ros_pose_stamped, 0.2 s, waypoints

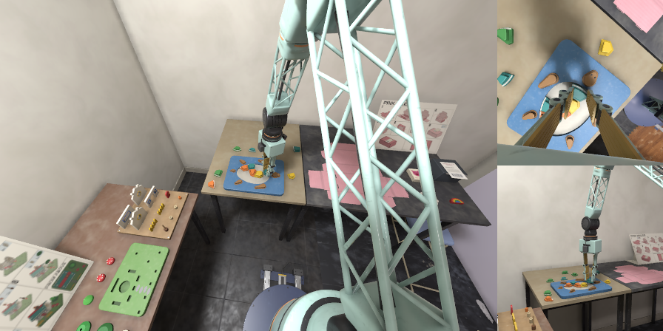R 688 201 824, 0 0 -100, -87 -50 0, 35. Base. Camera 57 220 1582, 65 9 -76, 14 -99 0
pose: {position: {x: 0.6885, y: 0.2011, z: 0.8245}, orientation: {x: -0.866, y: 0.500, z: -0.001, w: 0.001}}
gripper: {position: 0.0354}
base: {forward: 0.0000, left: 0.0000, turn_left: 0.000}

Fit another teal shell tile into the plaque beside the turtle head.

pose: {position: {x: 0.6885, y: 0.2011, z: 0.8194}, orientation: {x: -0.866, y: 0.501, z: -0.001, w: 0.002}}
gripper: {position: 0.0325}
